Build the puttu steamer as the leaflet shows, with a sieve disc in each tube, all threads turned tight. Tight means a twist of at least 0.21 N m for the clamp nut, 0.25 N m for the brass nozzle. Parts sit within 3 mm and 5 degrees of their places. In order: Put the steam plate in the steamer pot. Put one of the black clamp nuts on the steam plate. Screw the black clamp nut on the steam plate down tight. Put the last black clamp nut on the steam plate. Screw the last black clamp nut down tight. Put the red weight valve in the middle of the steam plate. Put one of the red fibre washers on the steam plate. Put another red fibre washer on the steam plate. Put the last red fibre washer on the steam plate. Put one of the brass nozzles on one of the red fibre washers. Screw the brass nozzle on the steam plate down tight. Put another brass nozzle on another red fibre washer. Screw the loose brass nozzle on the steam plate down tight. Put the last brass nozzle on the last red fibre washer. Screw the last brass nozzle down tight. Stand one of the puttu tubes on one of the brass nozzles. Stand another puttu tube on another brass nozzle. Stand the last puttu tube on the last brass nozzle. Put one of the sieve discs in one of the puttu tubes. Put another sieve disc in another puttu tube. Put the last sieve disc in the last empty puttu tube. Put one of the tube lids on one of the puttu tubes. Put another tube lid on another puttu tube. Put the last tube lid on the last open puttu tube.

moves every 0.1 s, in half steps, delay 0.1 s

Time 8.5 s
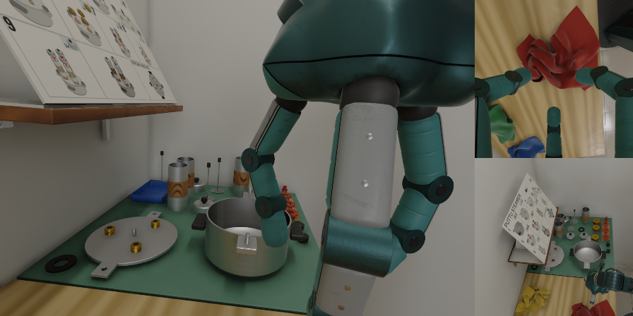C514 R516524287500600500561500421059t500461652i533519652m467519652e580503284

B500500415
B500500419
B500500422
B500500426
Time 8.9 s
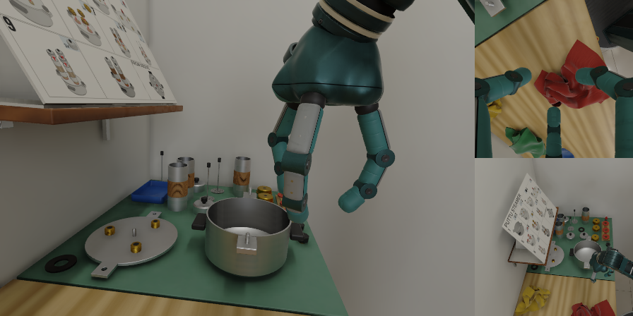C514 R522524312500600500541500409059t500461652i533519652m467519652e584503293

B500500430
B500500435
B500500440
B500500446
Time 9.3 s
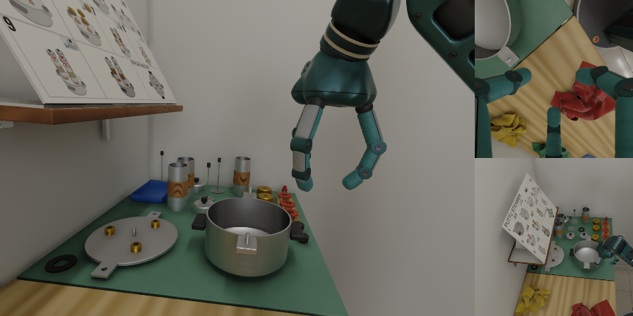C514 R532524331500600500523500403059t500461652i533519652m467519652e589503300

B500500452
B500500458
B500500464
B500500471
